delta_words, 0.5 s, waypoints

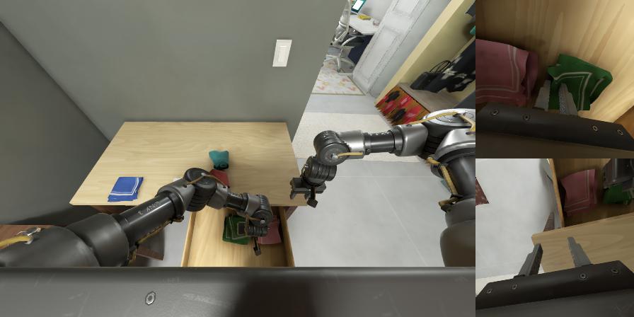R 258 622 283, 0 100 0, -100 0 0, 50. L 42 816 195, -12 98 16, -99 -12 0, 18. Base. Head 0 52. Camera 1504, 0 79 61, 100 0 0

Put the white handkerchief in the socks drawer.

R right 0 L right 8 up 2 tipright 3 open 3 B501500500
